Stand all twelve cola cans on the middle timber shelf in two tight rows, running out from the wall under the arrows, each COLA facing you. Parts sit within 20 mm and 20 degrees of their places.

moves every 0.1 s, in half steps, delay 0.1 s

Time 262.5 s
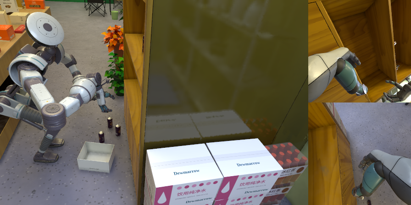C534 R433733587552569551481567428078t521509653i530607655m506608655e378680475 L394778673546466418418518446081t521493653i530391654m506391655e290740770

L472592535483464492500
L472592533485462496500
L472592533485462501500
L473590532485462505500
L472592531486462507500e470556428
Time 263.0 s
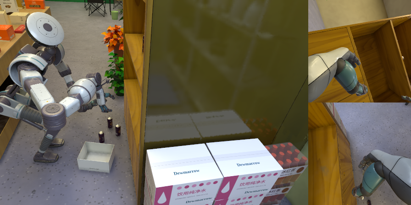C534 R433733587552569551481567428078t521509653i530607655m506608655e378680475 L387801683568456441439511421081t521493653i530391654m506391655e280758753

L474590530487462510500e472550431
L476588529487464515500e472544436
L478588528487466519500
L481584529489466523500
L480584527492468526500
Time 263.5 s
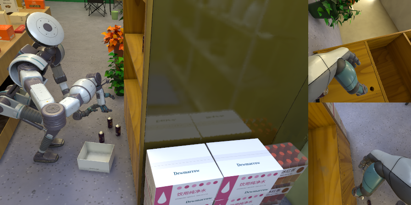C534 R433733587552569551481567428078t521509653i530607655m506608655e378680475 L382822691585460467463498407081t521493653i530391654m506391655e274767740

L482580526493470528500e476520454
L482580524494472529500e481518460
L483576521497472532500e483516464
L483576519498474534500
L483572521498476534500
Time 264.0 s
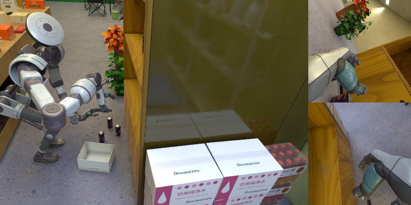C534 R433733587552569551481567428078t521509653i530607655m506608655e378680475 L377846698599485493492488401081t521493653i530391654m506391655e267773726

L485570520501478535500
L485568520504480536500
L484568518505482538500e496508478
L487566519505482538500
L492564517505484538500
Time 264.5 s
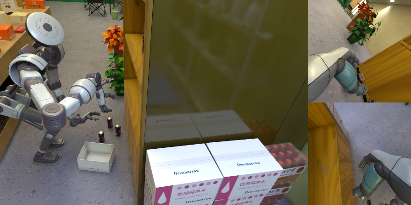C534 R433733587552569551481567428078t521509653i530607655m506608655e378680475 L373865704598516511512491401081t521493653i530391654m506391655e265776719

L497562517505486535500
L509556518505488529500
L517550516505490524500e530516479
L525540515504494518500
L526532512502496513500
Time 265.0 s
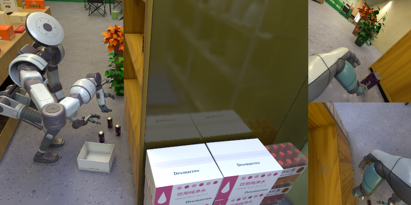C534 R433733587552569551481567428078t521509653i530607655m506608655e378680475 L375879709591537521522500402081t521493653i530391654m506391655e271780713

L524522509
L520512506
L512506501
hold
hold
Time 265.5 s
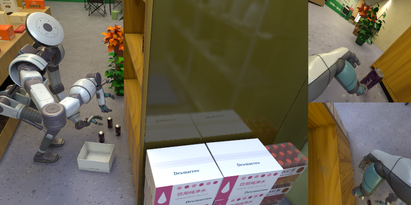C534 R433733587552569551481567428078t521509653i530607655m506608655e378680475 L379883710589539521523500403081t521493653i530391654m506391655e274781711

hold
L509504505
L519508508
L536516512500502500500
L546522514499504503500
L555528518e554508492
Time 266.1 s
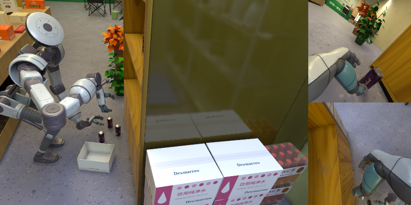C534 R433733587552569551481567428078t521509653i530607655m506608655e378680475 L384885712590539521522500403081t521493653i530391654m506391655e280783709

L558528519e561508489
L556526516
L550524512
L542520509
L537516507
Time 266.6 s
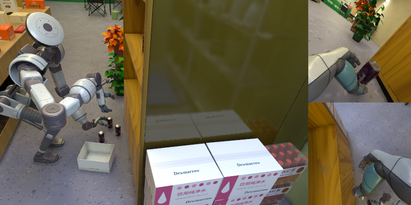C534 R433733587552569551481567428078t521509653i530607655m506608655e378680475 L398892716590540520521500402081t521493653i530391654m506391655e294785704

L529514506
L523510507
L517508503
L512506501
hold
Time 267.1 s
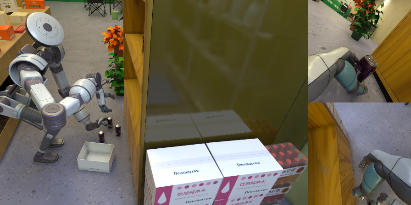C534 R433733587552569551481567428078t521509653i530607655m506608655e378680475 L404894717589540520521500402081t521493653i530391654m506391655e300785701

hold
hold
hold
L488492493500502500500t500497500i500502500m500502500
L478486486t500493500i500506500m500505500
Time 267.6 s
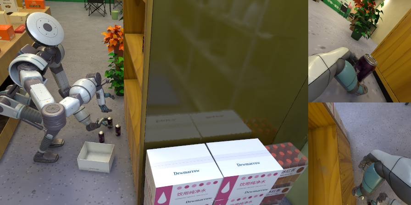C534 R433733587552569551481567428078t521509653i530607655m506608655e378680475 L405894717589540519521500402081t521492653i530391654m506391655e300785701

L481488487t500490500i500509500m500508500
Lt500489500i500511500m500510500
Lt500490500i500511500m500511500
L500500500t500491500i500511500m500511500
Lt500491500i500510500m500511500
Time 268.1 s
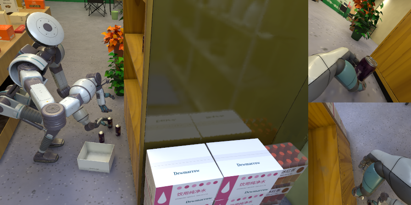C534 R433733587552569551481567428078t521509653i530607655m506608655e378680475 L402893715589541519520500402054t521479653i530405655m506404655e296785703

Lt501498499i500502499m500501499
Lt501485497i500508498m500503498
Lt502473494i500514497m500507497
Lt502470494i500517497m501509498
Lt503470493i499520496m501512497
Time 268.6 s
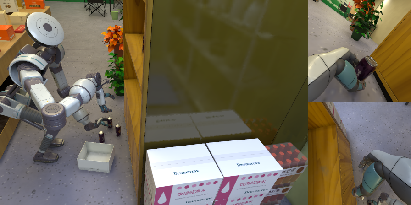C534 R433733587552569551481567428078t521509653i530607655m506608655e378680475 L402893715589540519520500402050t521477653i530407654m505406654e296785703

Rt501502500i500499500m500498500 L500498500t503470493
R502500499500496500500m500499500 L500490500
R501500497500492500500t501510500i500494500m500497500 L500480500i500520496e486494522
R502498495502486499500t500502500i500498500 L502464499500502500500e478490533
R504498494501478497500t500507500i500496500m500497500 L505450496499504498500e470488539
R507498492503472496500t500497500i500501500m500499500 L509436487500508496500e464486541
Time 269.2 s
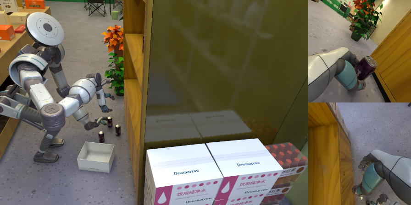C534 R434733587549569554485567427069t522515653i530603655m506605655e376680474 L402889715589541519520500402050t521477653i530408654m506406654e294784706

R507498492503466496500 L517430481498514492500e467484547
R506498490505462496500 L524426467499520489500e472482549
R506498490504460494500 L531424454499526489500e482482551
R506498490504460494500 L534426440499532489500e490482549
R505498491505460491500 L536428432499536489500e496480548
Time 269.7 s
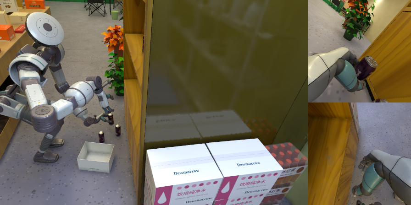C534 R435732586533566568510569428071t522512653i530604655m506604655e367679467 L407872708593536506507499400050t521477653i530408654m506406654e286780718

R503498492505462491500 L534430422500538491500e502480546
R501500493504462489500 L530428417501538493500e503480545
R502500495506462488500 L526426415503538496500e505478544
R500502496507462488500 L523424412504538498500e507478543
R500502496507462488500 L521422413504536498500e510478540
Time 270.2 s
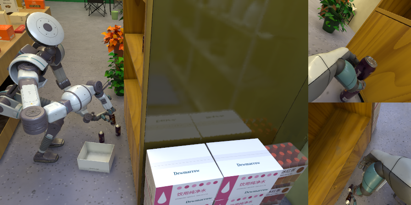C534 R435732585512562577539569439071t522512653i530604655m506604655e358678462 L415853687592531477476500403050t521477653i530408654m506406654e286775729

R498504496507462486500 L519422414504534498500e513480536
R499506498508464483500 L519420414503534501500e516480534
R499508498509464482500 L516418413503534501500e518482534
R498508501508464481500 L513416414503532501500e521482530
R498510501508466479500 L511416415503530501500e525484526
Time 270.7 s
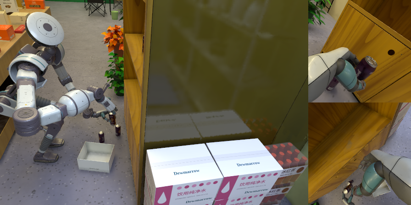C534 R434733584493557582565565460072t522512653i530604655m506604655e350678459 L419833663582532452449503414050t521477653i530408654m506406654e289770738

R499510503508468479500 L512414417502528499500t505469493m500512497e530486521
R500512504507468477500 L512414417500526500500e533488518
R500514504506468475500 L511410420500524500500e535490514
R500516504506470475500 L509408421498522501500
R498518505505470473500 L507408421496520502500
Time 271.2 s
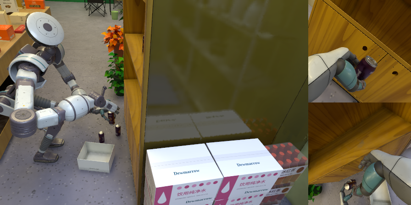C534 R433736585480556581585551486072t522512653i530604655m506604655e347679457 L421812642569534436431504428050t521478653i530408654m506407654e296767742

R496518506502472472500 L507408421495516503500
R494516507499474470500 L507408421493512503500
R493516508499474470500 L505412420491510504500
R493514508499476470500 L505416420490506507500e552514469
R492514506497480470500 L506422424488504508500e553518462
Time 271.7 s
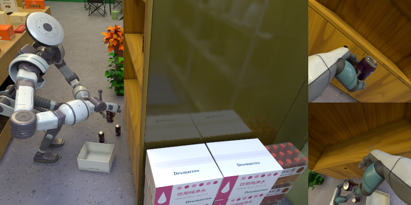C534 R432741587474562574596526512072t522512653i530604655m506604655e346682457 L422787619558532425422497438049t522478653i530408654m506407654e309769738

R490512507495482476500 L506434433487502506500e542518458
R492510506495486480500 L504450447489502505500
R495506504498490486500 L502464462492500506500
R495506503499494489500 L501476475
L502486486496500502500
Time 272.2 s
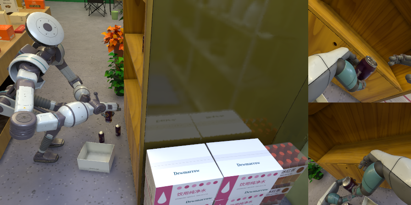C534 R430744588477568569597509523072t522512653i530604655m506604655e345683457 L423774606556529422422488439049t522478653i530408654m506407654e316772730

hold
hold
hold
hold
R497506508
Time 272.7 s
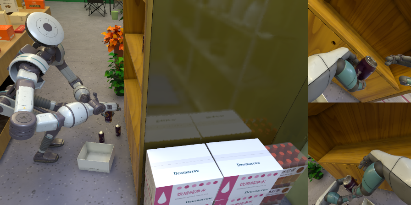C534 R430744588478569569597507524072t522512653i530604655m506604655e345683457 L423772604556528422422486439049t522478653i530408654m506407654e317773728

R492512517
R488524530497498499500
R486532540
R484540550498498501500
R483544548e534528520
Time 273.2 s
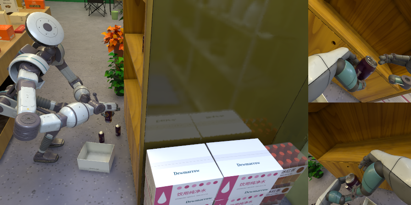C534 R427750596477570568596507525072t522512653i530604655m506604655e350687460 L423772604556528422422486439049t522478653i530408654m506407654e317773728

R485538543e527526516
R489532532e522520514
R492522521e513518509
R495514513
hold
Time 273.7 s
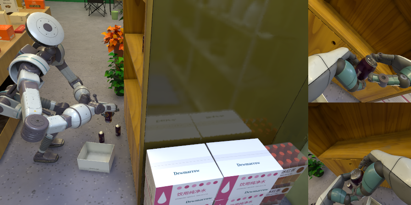C534 R425758603476569568596508526072t522512653i530604655m506604655e355692463 L423772604556528422422486439049t522478653i530408654m506407654e317773728

hold
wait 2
Rt500504500i500497500m500496500
Rt500507500i500493500m500493500
Rt500510500i500490500m500490500
Rt500511500i500489500m500489500
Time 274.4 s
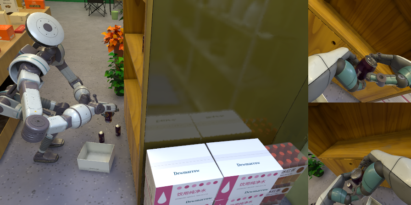C534 R424758604477570568596507526062t522517653i530599655m506599655e355693463 L423772604556528422422486439049t522478653i530408654m506407654e317773728

Rt500510500i500493500m500489500
Rt500498500i500499500m500500499
Rt500509498i500493498m500498498 L500498500
Rt501522495i500485497m500494497
Rt502530493i499480496m501490498
hold
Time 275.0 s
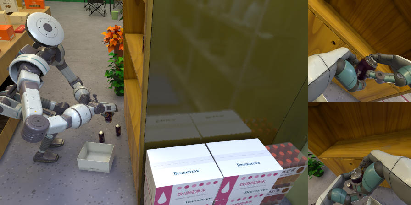C534 R424758604477570568596508526050t521523653i530593655m506592654e355693463 L423772604556528422422486439049t521478653i530408654m506407654e317773728

Rt502529494i499478496m501489498
Rt503529493
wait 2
Lt502484497i499510498m500506499
R500496500 L500496500t499500500i500501500m500501500
Lt500501500i500499500m500499500
R500494500 L500494500
L500496500t501500500i500499500m500499500
R500494500 L499496503i500499500m500499500
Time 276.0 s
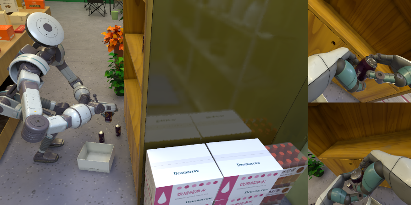C534 R424758604477570568596508526049t522523653i530593655m506592654e355693463 L423772604556528422422486439054t521480653i530407655m505405655e317773728

L494500507t501504500i500495500m500495500
L490502516t501508500i500492500m500491500
L480498527t500510500i500490500m500490500
R500496500 L474492539t500510500i500489500m500490500
R501490502 L470496549
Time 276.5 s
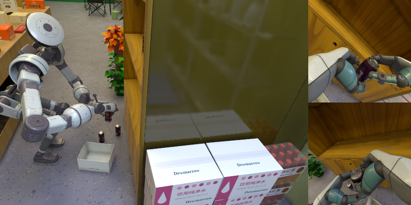C534 R424757604477570568596508526049t521523653i530593655m506592654e355692463 L421771607556528422422486439069t522487653i530399655m505397655e315772731

R503482505499502498500 L470508558
R506462508 L474524563501502502500t500501500
R507440510499504498500 L482540564
R511414510498506496500 L491560562501502502500
R514400511498508496500 L496576557
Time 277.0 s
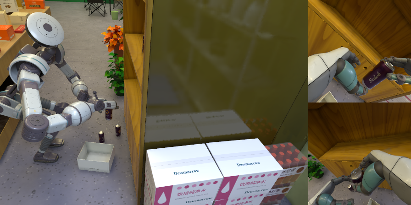C534 R426750605478570568597507524049t521523653i530593655m506592654e356691463 L414775621555529422421486440082t521494653i530391655m505390655e306764746

R518388509497512495500e509470500 L497586555503502501500
R519382508499514494500e512466501 L496590553503502501500
R520378506499516494500e515464504 L493590552504502503500
R523382502499518494500 L487592548504502503500
R525380501501520493500 L484588550504504500500
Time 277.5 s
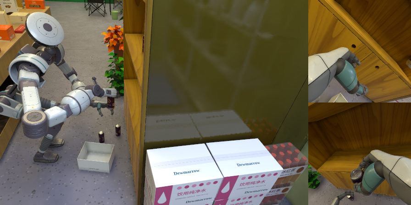C534 R431719608491572569599502511049t521523653i530593655m506592654e359682463 L413799636553532421420486441082t521494653i530391655m505390655e295759753

R524382500501522493500 L477590549e466492507
R525380497502522495500 L474588548504504500500e466496503
R526382494502524495500 L470588545504504500500e463500497
R525382493502526495500 L469588546504504500500
R522382494504526494500e533464518 L466586545504504500500
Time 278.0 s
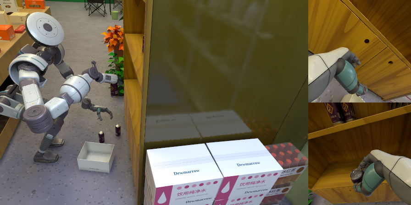C534 R437692607506571570600497493049t521523653i530593655m506592654e363677465 L407819647550534420418488444082t521494653i530391655m505390655e287758754

R522382494505526496500e537460522 L464586546504504498500
R519382493505526496500e540456528 L461586545504504498500
R515380495503526496500e542450529 L460586546504504498500
R512380497505526497500e543444535 L460582547504504498500
R507380497506526499500e544446537 L459582550504504498500
